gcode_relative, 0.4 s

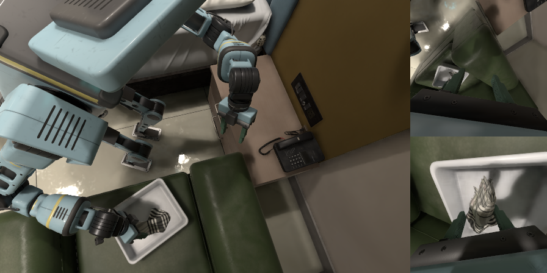R 255 -446 95, 36 -5 -93, -80 50 -33, 60. L 511 -65 353, 10 -43 -90, 90 -34 26, 60. Camera 434 -341 1049, -2 33 -94, 97 23 6

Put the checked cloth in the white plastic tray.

T1 G91 G1 X-9.9 Y-10.8 Z61.8
